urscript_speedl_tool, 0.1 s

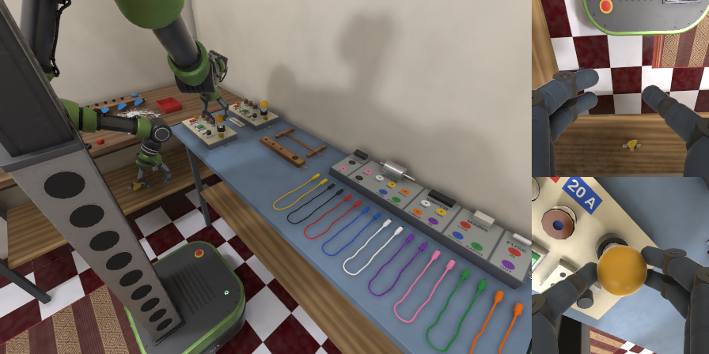R -214 517 1015, 23 97 -1, 97 -23 -1, 35, tips 0 -26 145, 12 26 146, -12 26 146. L -451 674 752, 0 100 0, -84 0 -54, 40, tips 0 29 145, 12 -28 147, -12 -28 146. Base. Camera 1413, 0 65 76, 100 0 0

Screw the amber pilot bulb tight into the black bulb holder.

speedl(in_tool([0.004, -0.004, 0.001, -0.02, -0.44, 1.90]), a=5) # right
rq_move(213) # right
set_thumb([0.000, 0.000, 0.000]) # right
set_index([0.000, 0.000, 0.000]) # right
set_middle([0.000, 0.000, 0.000]) # right
speedl(in_tool([0.000, 0.000, 0.000, 0.00, 0.00, 0.00]), a=5) # left
rq_move(174) # left
set_thumb([0.000, 0.000, 0.000]) # left
set_index([0.000, 0.000, 0.000]) # left
set_middle([0.000, 0.000, 0.000]) # left
set_base([0.000, 0.000, 0.00])
